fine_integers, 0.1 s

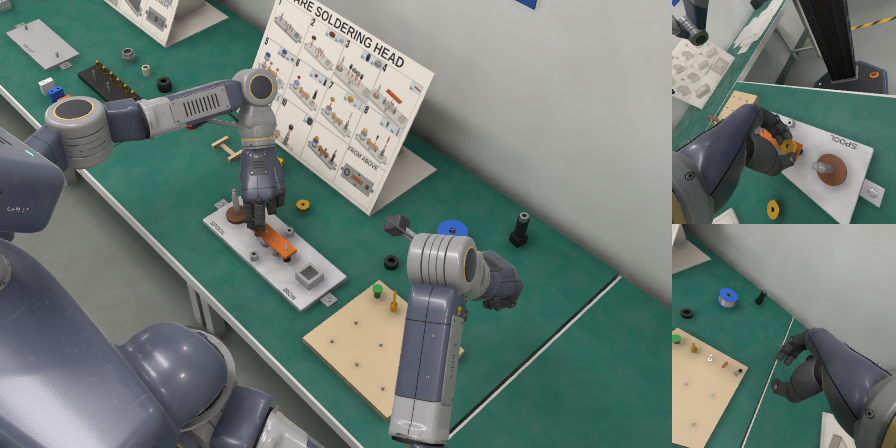R 478 -396 191, 0 0 -100, 97 -26 0, 30, tips 15 24 124, 24 69 125, 6 69 125, -10 40 66, -22 39 59. L 539 53 60, -1 -1 -100, 78 62 -1, 18, tips 15 -28 124, 23 -62 125, 6 -61 125, -10 -43 56, -22 -42 51. Base. Camera -176 -587 1097, 56 36 -74, 54 -84 0
47829,-39621,19082,-24887,-19092,19,2993,1515,2429,12411,2412,6923,12547,593,6920,12527,-985,4027,6594,-2173,3896,5937,53929,5286,5973,-13650,-28253,127,1792,1528,-2841,12447,2325,-6164,12518,648,-6102,12509,-1021,-4330,5579,-2186,-4183,5054,0,0,0

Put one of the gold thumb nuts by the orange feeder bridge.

47781,-39526,19163,-24893,-19106,20,3031,1439,2433,12411,2442,6984,12544,590,6971,12523,-988,4036,6574,-2154,3896,5939,53930,5422,5988,-13651,-28254,-13,282,1730,-4454,12027,2190,-5200,12225,572,-5671,12316,-1068,-4369,5527,-2107,-4101,5097,-9,24,-2
